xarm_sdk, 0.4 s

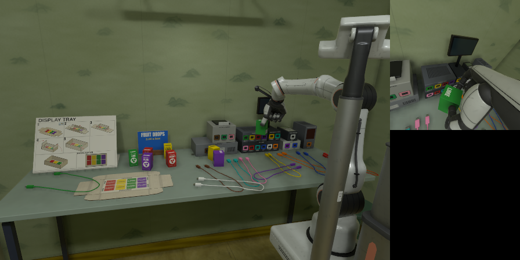R 664 -11 1044, 22 22 -95, 71 -70 0, 27, tips 23 32 157, 24 95 156, 9 64 89, -15 60 80, -31 60 73. Base. Camera -563 670 1391, 94 -21 -27, -21 -98 1
arm.set_servo_cartesian([663.9, -10.7, 1043.6, 179.9, -18.4, 45.5])
arm.set_gripper_position(166)
arm.move_thumb(22.6, 31.5, 157.4)
arm.move_index(24.3, 95.1, 156.0)
arm.move_middle(9.2, 63.7, 89.3)
arm.move_ring(-14.6, 60.3, 79.6)
arm.move_little(-31.4, 59.8, 72.6)
base.move(0.0, 0.0, 0.0)

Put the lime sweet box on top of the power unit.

arm.set_servo_cartesian([735.5, -2.6, 1042.8, 179.8, -18.8, 37.0])
arm.set_gripper_position(72)
arm.move_thumb(23.3, 38.1, 155.7)
arm.move_index(25.1, 89.5, 154.2)
arm.move_middle(9.3, 63.8, 89.2)
arm.move_ring(-14.9, 60.8, 79.1)
arm.move_little(-30.8, 59.7, 72.6)
base.move(0.0, 0.2, 0.0)
